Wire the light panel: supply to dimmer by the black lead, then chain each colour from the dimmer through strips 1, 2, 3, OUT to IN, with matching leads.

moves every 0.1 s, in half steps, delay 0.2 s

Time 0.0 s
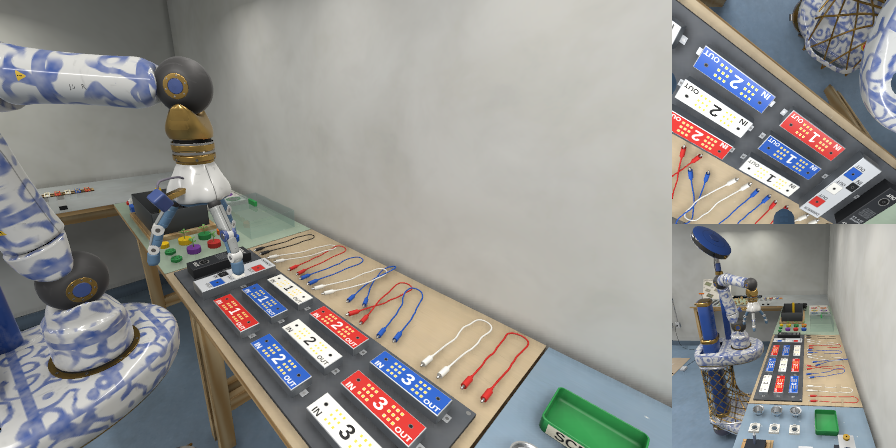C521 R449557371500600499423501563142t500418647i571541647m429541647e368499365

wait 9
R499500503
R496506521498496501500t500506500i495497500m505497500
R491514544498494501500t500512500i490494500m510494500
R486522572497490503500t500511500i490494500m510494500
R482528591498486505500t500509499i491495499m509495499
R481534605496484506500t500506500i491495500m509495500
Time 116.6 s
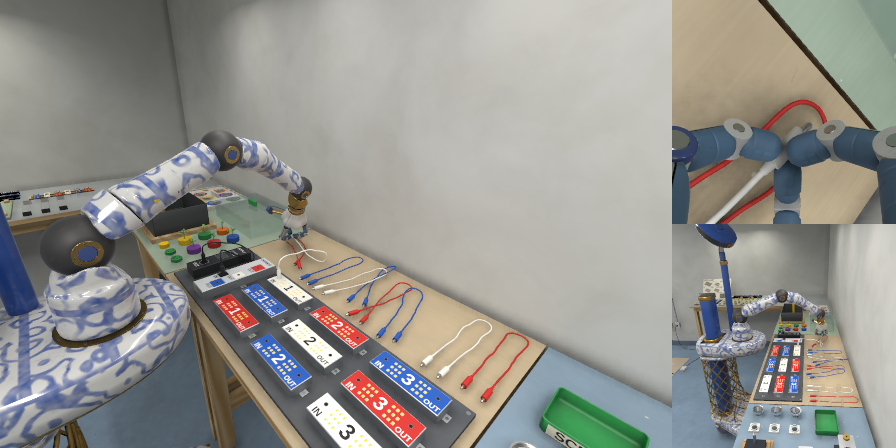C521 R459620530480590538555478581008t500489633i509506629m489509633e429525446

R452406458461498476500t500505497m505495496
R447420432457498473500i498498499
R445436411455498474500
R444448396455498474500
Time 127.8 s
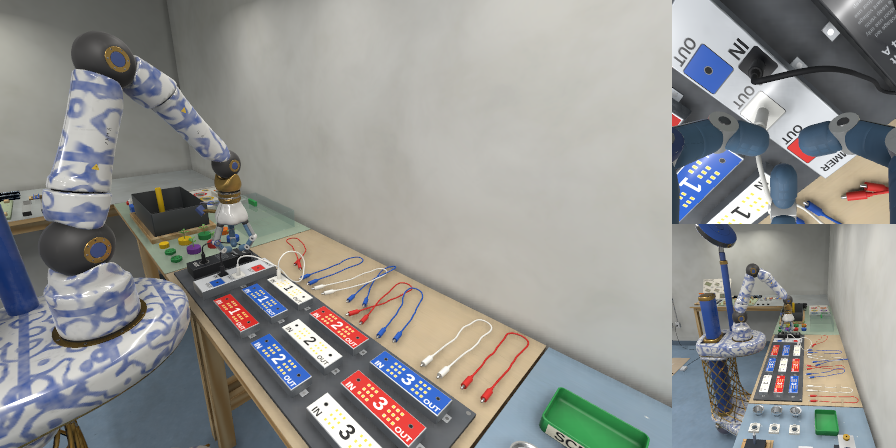C521 R429599465500600500559500581022t500481633i516509633m483510633e395483413

hold
hold
hold
R510500507502484499500t500494500i505503500m496503499
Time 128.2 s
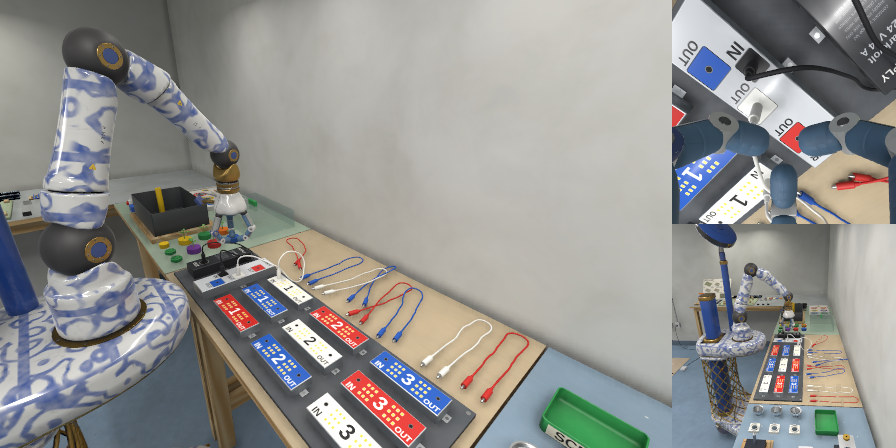C521 R428596466500600500559500581022t500481633i516509633m483510633e395483412

R522498514504466498500t500489500i510506500m491505499
R536498526505446498500t500486503i514508504m486508504
R543496531509430496500t500486508i516509511m484509511
R549496535510420493500t500484513i516509513m486508512
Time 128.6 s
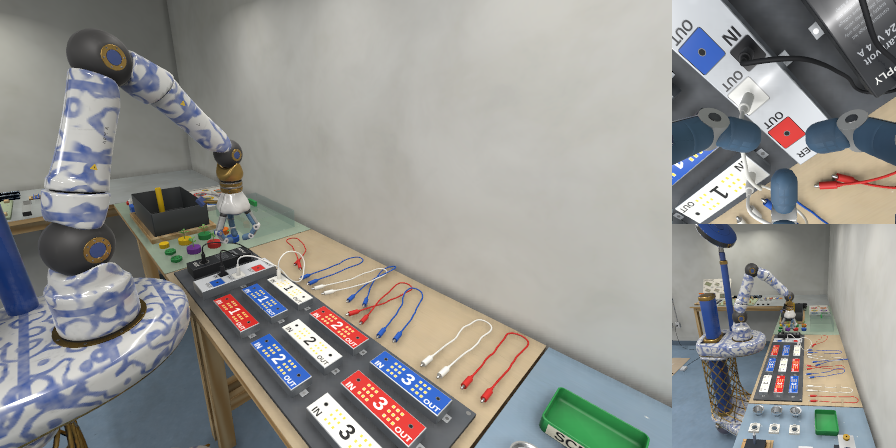C521 R432596469500600502540498592041t500471634i525514634m476514633e397484413

R552494538509416491500t500486510i512507509m488507509
R552494538509416491500
R553494540508414490500
R552496538509414487500
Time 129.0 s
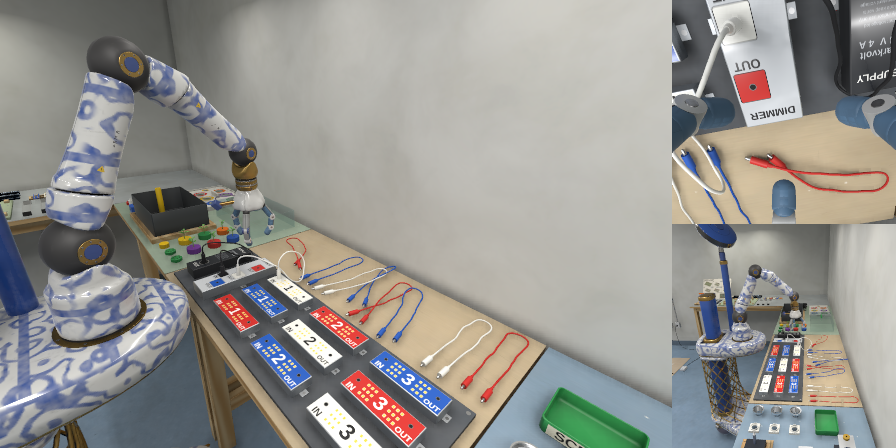C521 R443595477502600509482492598078t500454647i541524646m459524646e403486416

R552498538509416487500t500498499
R551508534509414485500t500499500
R552520532508414483500e542524514
R549528531509416481500
